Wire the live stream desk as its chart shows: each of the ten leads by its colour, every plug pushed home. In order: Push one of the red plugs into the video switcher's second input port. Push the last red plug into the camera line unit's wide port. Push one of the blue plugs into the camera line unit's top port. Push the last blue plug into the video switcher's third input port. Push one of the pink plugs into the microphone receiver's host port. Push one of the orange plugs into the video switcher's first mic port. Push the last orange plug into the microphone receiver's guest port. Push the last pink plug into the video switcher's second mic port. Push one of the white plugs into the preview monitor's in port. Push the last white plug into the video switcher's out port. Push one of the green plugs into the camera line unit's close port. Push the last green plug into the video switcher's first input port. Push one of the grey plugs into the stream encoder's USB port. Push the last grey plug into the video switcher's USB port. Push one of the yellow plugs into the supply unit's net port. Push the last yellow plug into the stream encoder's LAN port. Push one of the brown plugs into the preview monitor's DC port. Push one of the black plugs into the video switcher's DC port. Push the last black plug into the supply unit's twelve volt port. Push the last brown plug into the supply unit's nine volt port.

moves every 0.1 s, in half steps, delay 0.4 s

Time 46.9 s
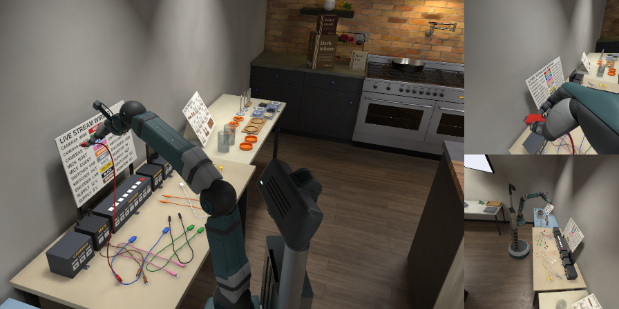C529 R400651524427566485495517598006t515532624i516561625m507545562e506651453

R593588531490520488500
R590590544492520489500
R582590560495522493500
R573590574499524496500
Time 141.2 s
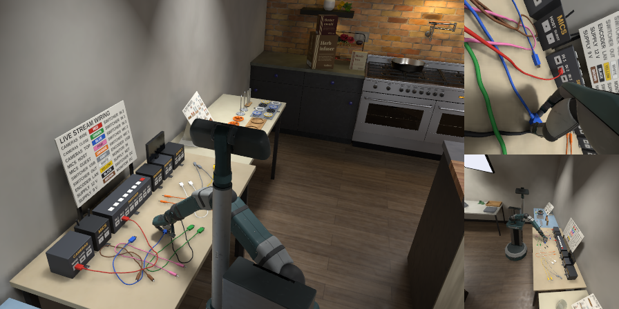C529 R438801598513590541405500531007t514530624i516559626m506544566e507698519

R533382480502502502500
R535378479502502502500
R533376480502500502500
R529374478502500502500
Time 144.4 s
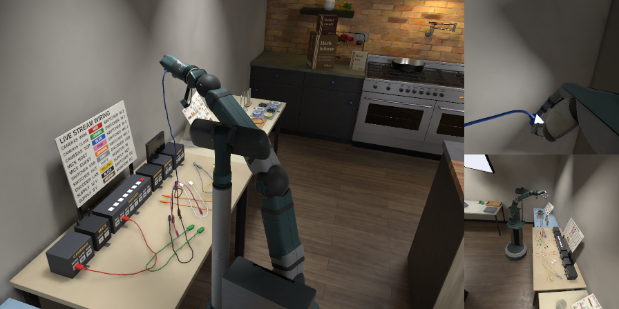C529 R455598575468531589429429499007t512530624i516559625m506545563e544653478

R508502458
R501502484498498498500
Rt507529489
R498500500
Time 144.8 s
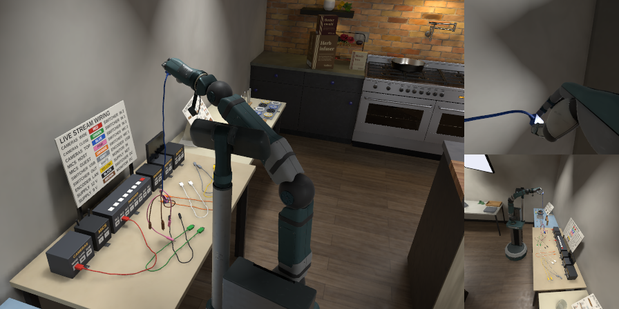C529 R461595551459527587432427490007t511530624i516559625m506545563e559650463

hold
R502498500500500500500
R500500500
hold
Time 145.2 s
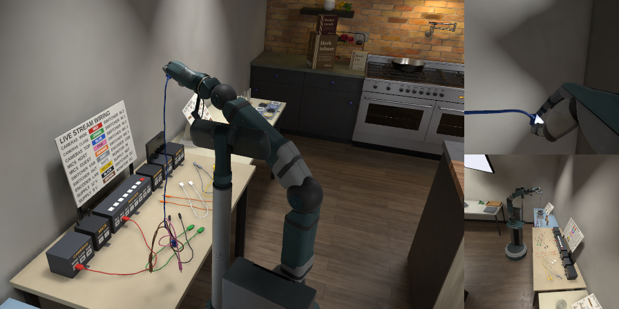C529 R462596545457528586432428489007t511530624i516559625m506545563e563650460

hold
hold
hold
hold
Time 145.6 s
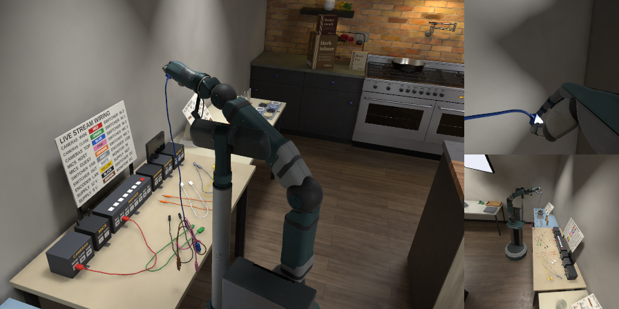C529 R462596545457528586432428489007t512530624i516559625m506545563e563650460

hold
hold
hold
hold
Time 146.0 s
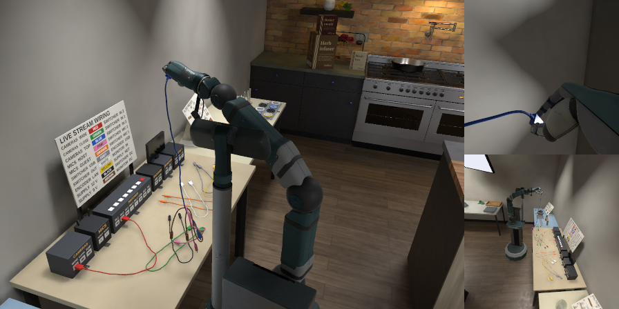C529 R462596545457528586432428489007t512530624i516559625m506545563e563650460

hold
hold
hold
hold
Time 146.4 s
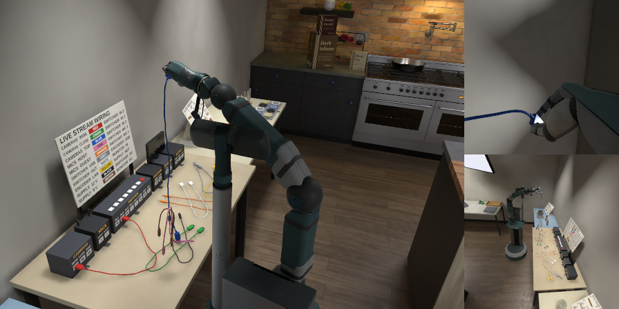C529 R462596545457528586432428489007t512530624i516559625m506545563e563650460

hold
hold
hold
hold
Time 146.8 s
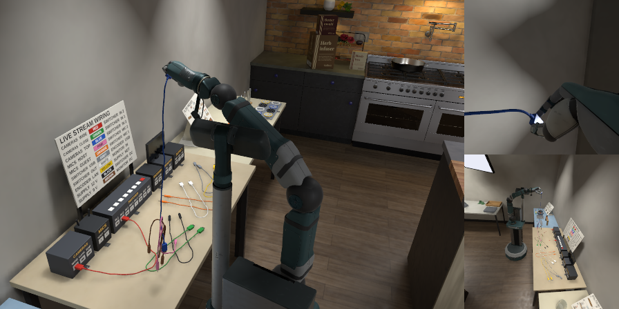C529 R462596545457528586432428489007t512530624i516559625m506545563e563650460

hold
hold
hold
hold
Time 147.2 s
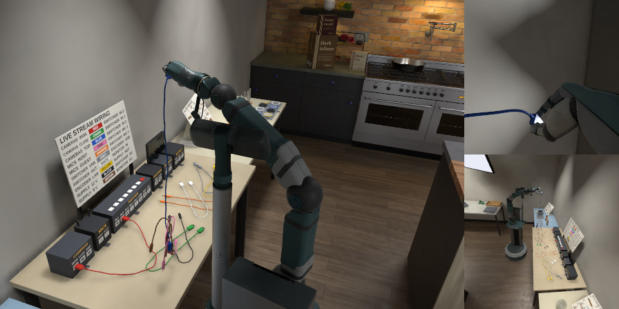C529 R462596545457528586432428489007t512530624i516559625m506545563e563650460

hold
Rt507529489i505474488
hold
hold
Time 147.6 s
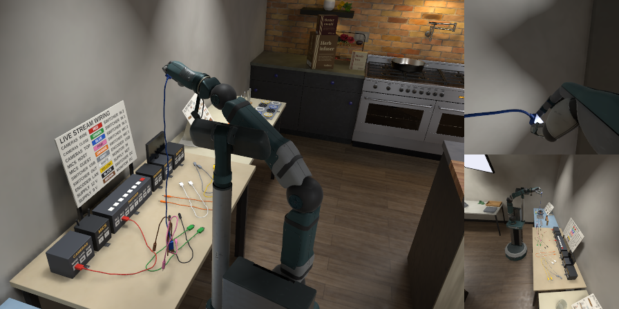C529 R462596545457528586432428489007t512530624i516559625m506545563e563650460

hold
hold
hold
hold
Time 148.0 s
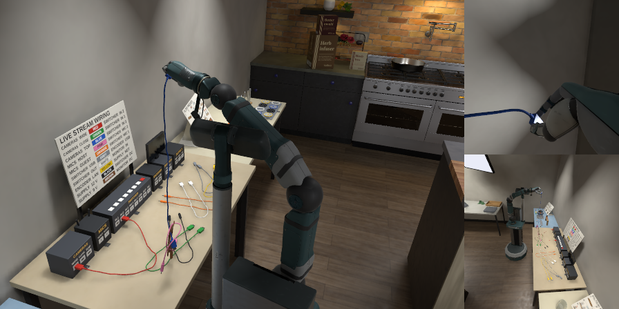C529 R462596545457528586432428489007t513530624i516559625m506545563e563650460

hold
hold
hold
hold
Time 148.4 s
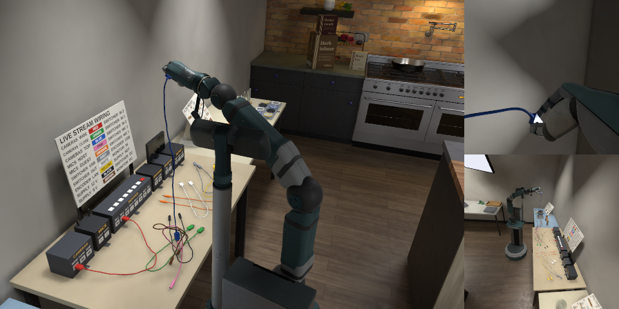C529 R462596545457528586432428489007t514530624i516559626m506545563e563650460

hold
hold
hold
hold
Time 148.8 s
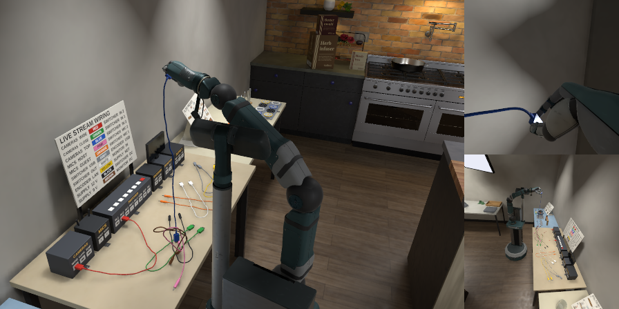C529 R462596545457528586432428489007t514530624i516559626m506545563e563650460

hold
hold
hold
hold
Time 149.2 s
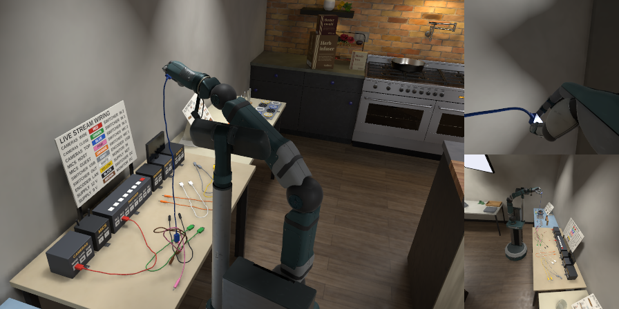C529 R462596545457528586432428489007t514530624i516559626m506545563e563650460

hold
hold
R493506503
R481512506500498500500
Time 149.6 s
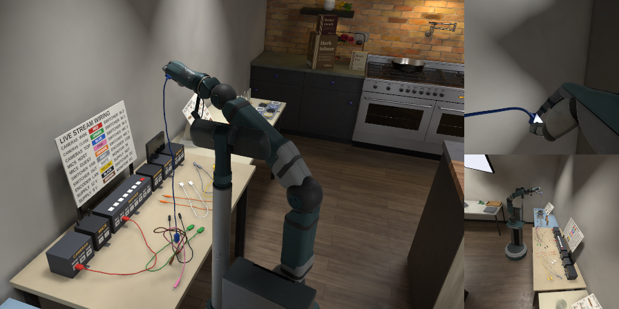C529 R462596545457528586432428489007t514530624i516559626m506545563e563650460

R467520510
R458526514500496500500
R454528515
R454528513500496500500
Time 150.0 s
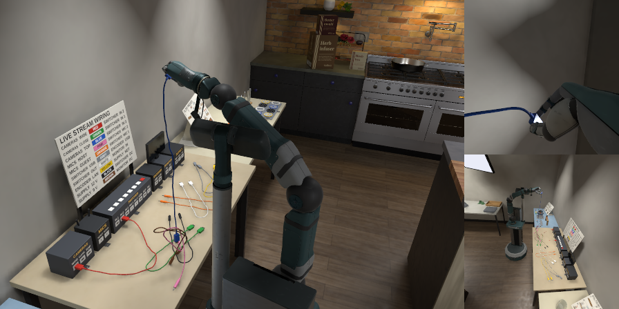C529 R461596546456528586432428489007t514530624i516559626m506545563e562650460

R454528513500496500500
R454528513500496502500
R463522509
R475528507500498500500t504530489
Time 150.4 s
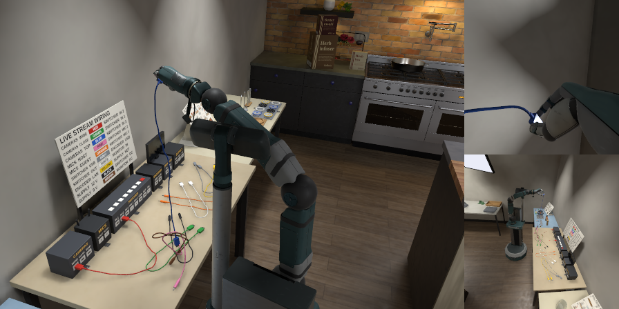C529 R453601548455528585432428487007t514530624i516559626m506545563e559650463

R488574502
R496608501
R500528498
R500416498
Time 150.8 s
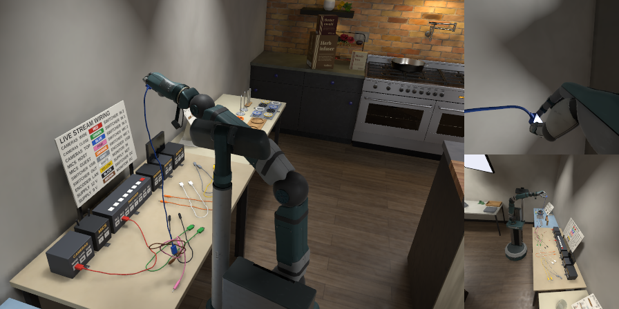C529 R443607551452528583433428486007t515530624i516559625m506545563e554650467

R500364500
R502392500
R502504500
R500606500
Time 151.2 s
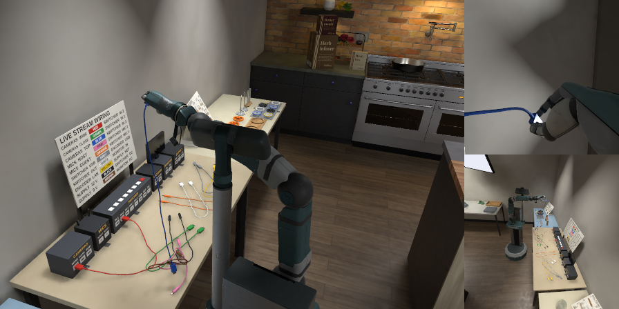C529 R442619551452527583433427485007t514530625i516559626m506545563e556650465

R502648498
R502576498
R500456502
R500376502
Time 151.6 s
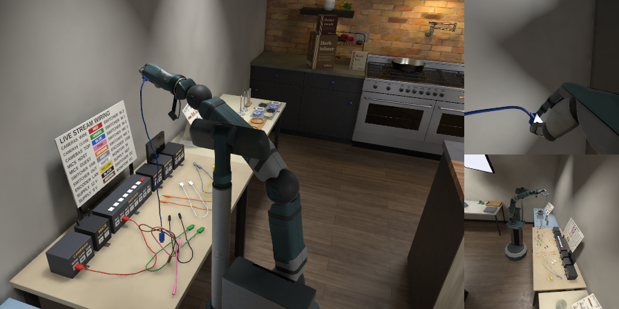C529 R441603552452528583432428486007t514530625i516559626m506545563e550651469

R502358500
R502402498
R500462500
R502492498
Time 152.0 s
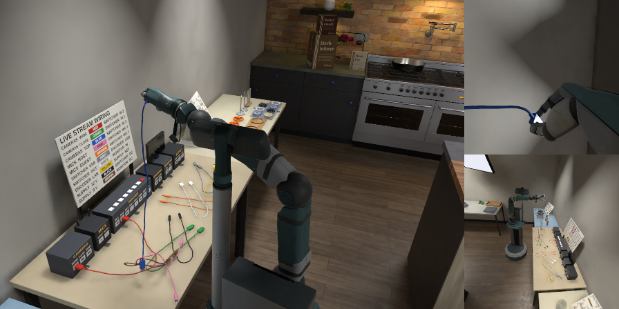C529 R442616552452527583433428485007t514530625i516559626m506545563e555650465

hold
hold
hold
hold
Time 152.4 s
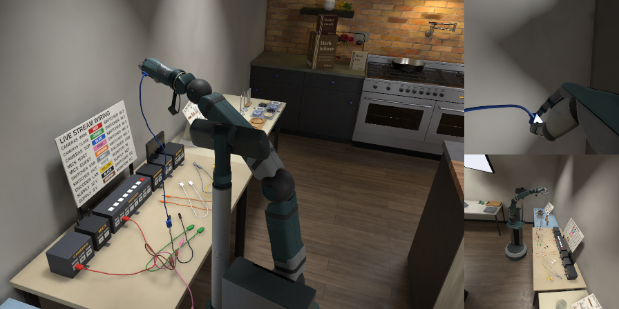C529 R442596552452528583432428486007t514530625i516559626m506545563e546652472

hold
hold
hold
hold
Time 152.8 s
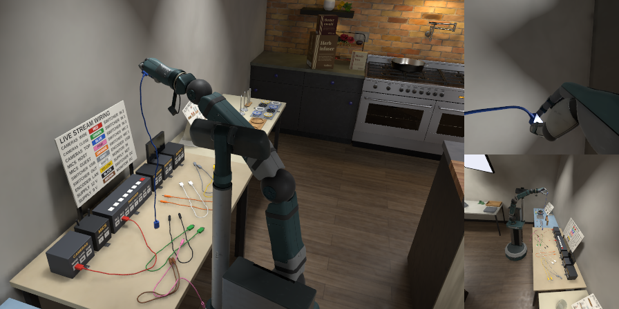C529 R442596551452528583432428485007t514530625i516559626m506545563e546652472

hold
hold
hold
hold
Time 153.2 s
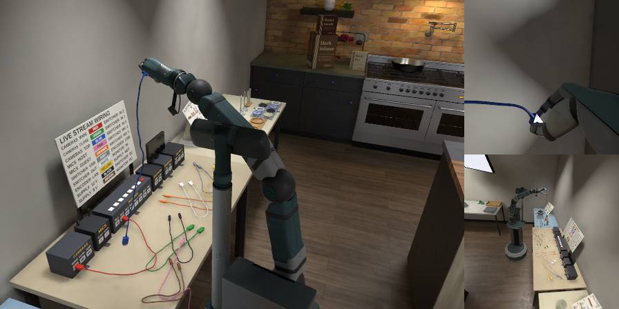C529 R442596551452528583432428485007t514530625i516559626m506545563e546652472

hold
hold
hold
hold
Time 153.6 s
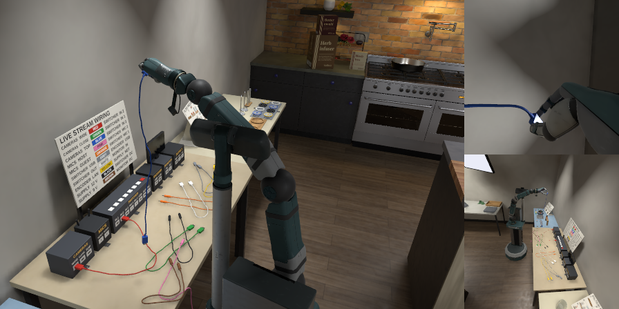C529 R442596551452528583433428485007t514530625i516559626m506545563e546652472

hold
hold
hold
hold
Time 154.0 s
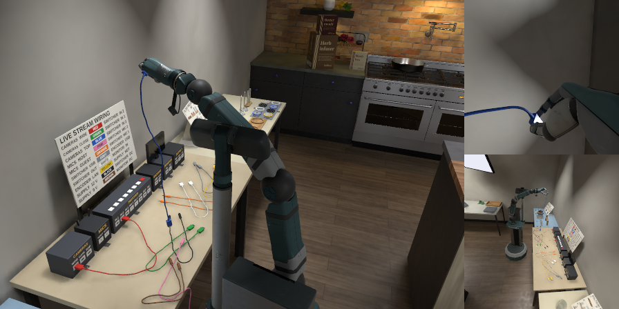C529 R442596551452528583432428485007t514530625i516559626m506545563e546652472

hold
hold
hold
hold
